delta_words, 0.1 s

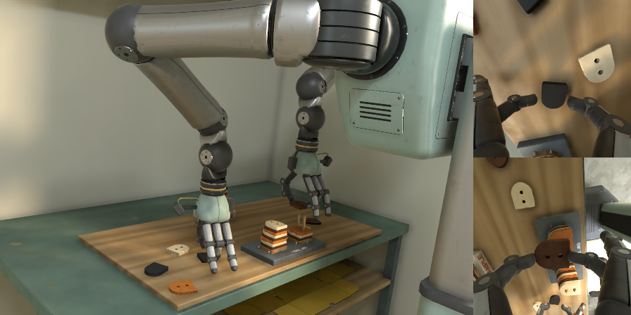R 202 325 1150, 0 100 0, 63 0 -78, 45, tips 0 -33 129, 23 79 144, 0 30 131, -23 79 144. L -26 415 978, 1 100 1, -41 0 91, 41, tips 0 31 129, 23 -98 133, 0 -28 131, -23 -100 132. Base. Camera 444, 2 18 98, 100 -10 0

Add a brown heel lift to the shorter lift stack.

R right 3 down 6 near 18 ccw 5 close 15t500510496i500499500m500484494r500499500 L right 0 close 1t500500500i500496497m500499500r500496496 B500500500
